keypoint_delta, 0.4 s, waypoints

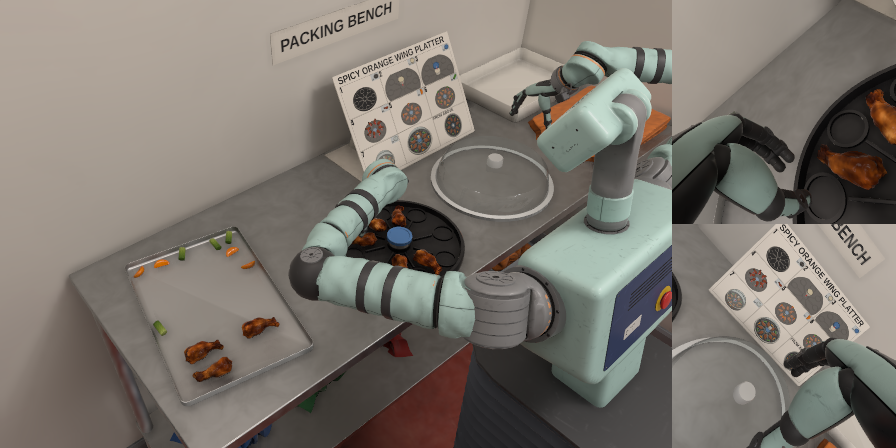R 448 782 1253, 0 100 0, -65 0 76, 81, tips 13 -10 103, 18 89 104, 3 90 105. L 27 947 1053, 7 100 -3, 84 -8 -53, 29, tips 12 -19 104, 18 -61 105, 4 -61 105. Base. Camera 1024, -1 66 75, 100 1 0

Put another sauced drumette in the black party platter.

R500500499500500501500500501 L403502386483499482510499500t500499500i500500500m500500501 B500500500
